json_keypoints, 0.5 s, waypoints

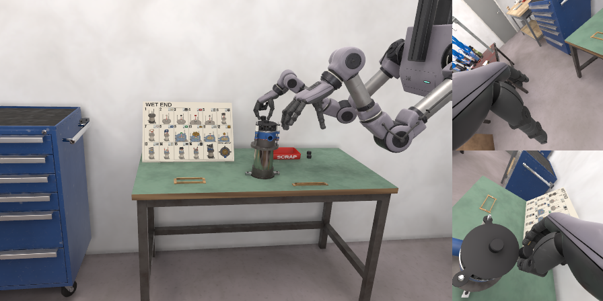R 587 -407 286, -1 -2 -100, 98 -22 0, 28, tips 15 25 124, 22 69 126, 5 69 125, -11 40 64, -27 39 56. L 590 285 412, 0 0 -100, -100 0 0, 96, tips 15 12 123, 26 -105 124, 5 -106 125, -16 -106 122, -40 -102 103. Base. Camera 900 1314 653, -7 -95 -30, -100 6 4
{"right": {"points": [588.2, -404.8, 406.1, 563.7, -401.3, 286.3, 610.9, -412.0, 286.1], "thumb": [15.1, 25.5, 124.2], "index": [22.4, 68.8, 125.9], "middle": [5.0, 68.8, 125.5], "ring": [-11.3, 39.8, 63.7], "little": [-27.3, 38.5, 55.7]}, "left": {"points": [589.6, 285.3, 532.3, 531.5, 285.2, 412.3, 647.5, 285.2, 412.2], "thumb": [15.0, 12.0, 123.1], "index": [25.9, -105.5, 124.4], "middle": [5.0, -106.2, 125.3], "ring": [-16.1, -106.3, 121.7], "little": [-39.7, -102.0, 103.2]}, "base": [0.0, 0.0, 0.000]}

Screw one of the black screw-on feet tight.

{"right": {"points": [586.7, -408.6, 407.0, 572.2, -423.6, 287.1, 600.7, -394.6, 286.9], "thumb": [14.8, 30.4, 124.2], "index": [21.4, 62.7, 124.9], "middle": [5.0, 63.8, 125.5], "ring": [-11.4, 39.7, 65.7], "little": [-27.3, 37.5, 59.7]}, "left": {"points": [589.8, 285.1, 532.4, 531.8, 285.1, 412.4, 647.8, 285.1, 412.3], "index": [25.9, -105.4, 124.4]}, "base": [0.1, 0.0, 0.000]}
